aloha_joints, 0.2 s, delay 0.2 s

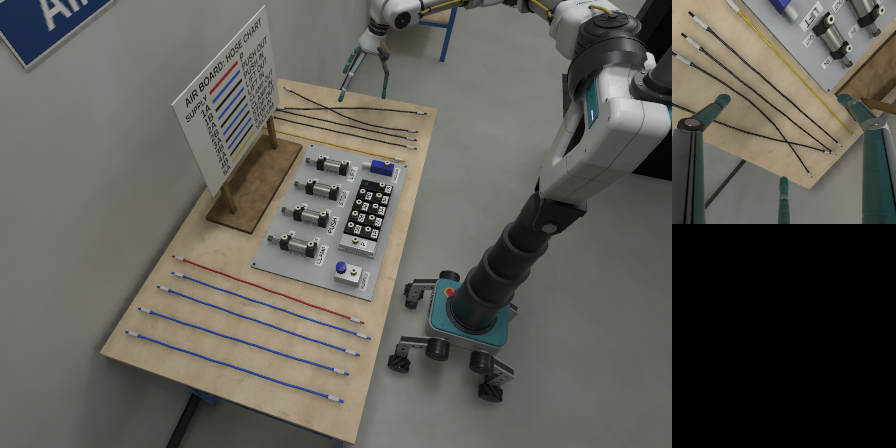R joints 75 68 -83 105 79 -71 27, 603 -384 1025, 24 11 -97, 95 18 25, 175, tips 0 -96 200, 83 48 200, -83 48 200. Torso joints 489. Base. Camera 331 692 1841, 17 -53 -83, -95 -30 -1
[1.317, 1.183, -1.447, 1.838, 1.380, -1.233, 0.472, 1.00, 0.000, -0.096, 0.200, 0.083, 0.048, 0.200, -0.083, 0.048, 0.200, 0.489, 0.000, 0.000, 0.000]

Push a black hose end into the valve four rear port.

[1.362, 1.037, -1.415, 1.739, 1.505, -1.555, 0.629, 1.00, 0.000, -0.096, 0.200, 0.083, 0.048, 0.200, -0.083, 0.048, 0.200, 0.491, 0.000, 0.000, 0.000]
